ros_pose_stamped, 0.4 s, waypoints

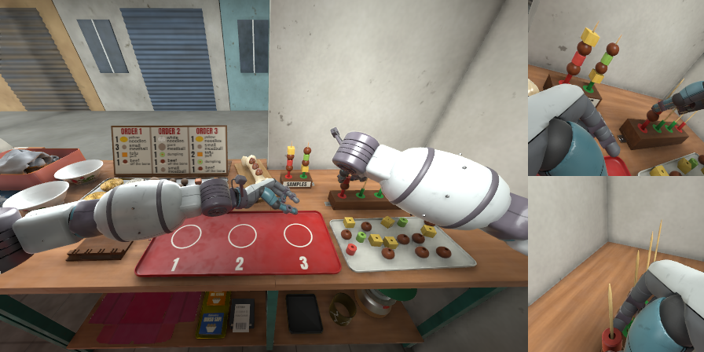R 826 -201 133, 47 17 -86, 35 -94 1, 13, tips 23 35 153, 24 81 154, 9 56 79. L 680 -5 107, -7 -89 -44, -100 6 3, 16, tips 21 -32 153, 23 -83 155, 8 -54 92. Base. Head 10 34. Camera 241 15 508, 82 14 -56, 17 -98 0
right_pose: {position: {x: 0.8255, y: -0.2009, z: 0.1327}, orientation: {x: -0.949, y: -0.174, z: -0.258, w: 0.043}}
right_gripper: {position: 0.0133}
right_thumb: {thumb_x: 0.0228, thumb_y: 0.0347, thumb_z: 0.1527}
right_index: {index_x: 0.0242, index_y: 0.0810, index_z: 0.1545}
right_middle: {middle_x: 0.0090, middle_y: 0.0558, middle_z: 0.0789}
left_pose: {position: {x: 0.6804, y: -0.0049, z: 0.1067}, orientation: {x: 0.586, y: -0.615, z: 0.353, w: 0.392}}
left_gripper: {position: 0.0159}
left_thumb: {thumb_x: 0.0212, thumb_y: -0.0324, thumb_z: 0.1534}
left_index: {index_x: 0.0226, index_y: -0.0833, index_z: 0.1553}
left_middle: {middle_x: 0.0081, middle_y: -0.0540, middle_z: 0.0922}
base: {forward: 0.0000, left: 0.0000, turn_left: 0.000}
head: {pan: 0.174, tilt: 0.592}

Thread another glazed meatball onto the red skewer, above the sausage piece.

right_pose: {position: {x: 0.7041, y: -0.2638, z: 0.0795}, orientation: {x: -0.951, y: -0.169, z: -0.257, w: 0.045}}
right_gripper: {position: 0.0267}
right_thumb: {thumb_x: 0.0218, thumb_y: 0.0255, thumb_z: 0.1527}
right_index: {index_x: 0.0222, index_y: 0.0905, index_z: 0.1545}
right_middle: {middle_x: 0.0080, middle_y: 0.0549, middle_z: 0.0922}
left_pose: {position: {x: 0.6805, y: -0.0049, z: 0.1064}, orientation: {x: 0.586, y: -0.615, z: 0.353, w: 0.392}}
left_gripper: {position: 0.0160}
left_thumb: {thumb_x: 0.0214, thumb_y: -0.0325, thumb_z: 0.1534}
left_index: {index_x: 0.0229, index_y: -0.0825, index_z: 0.1552}
left_middle: {middle_x: 0.0085, middle_y: -0.0541, middle_z: 0.0919}
base: {forward: -0.0002, left: 0.0001, turn_left: 0.000}
